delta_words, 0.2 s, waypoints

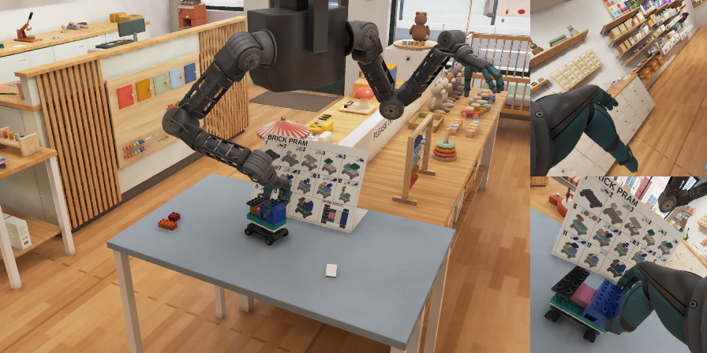R 20 827 1532, -2 100 1, 68 0 74, 57, tips 15 8 124, 23 81 125, 6 81 125, -10 43 56. L 722 493 1703, 17 94 -30, -48 34 81, 96, tips 15 12 123, 21 -106 124, 4 -106 125, -13 -107 122. Base. Camera 959, -1 42 91, 100 2 0

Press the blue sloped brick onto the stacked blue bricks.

R away 1 close 15t502537493i499482497m499482496r500500500 L away 1 tipaway 0 B500500500
